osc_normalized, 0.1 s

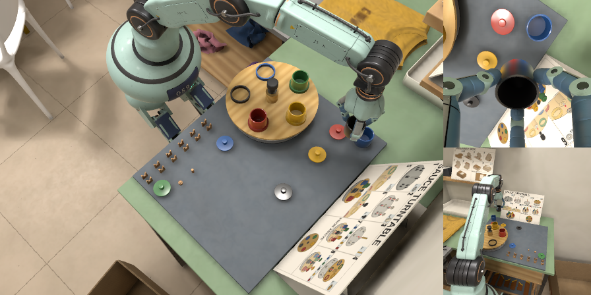R 611 126 184, 2 1 -100, 100 -3 2, 44, tips 0 -29 146, 26 15 146, -27 16 146. Base. Camera 797 -463 1171, -36 27 -89, 71 70 -7

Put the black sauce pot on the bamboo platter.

[-0.153, -0.038, 0.051, 0.000, 0.000, 0.000, 0.58, 0.000, 0.000, 0.000, 0.000, 0.000, 0.000, 0.000, 0.000, 0.000, 0.000, 0.000, 0.000]
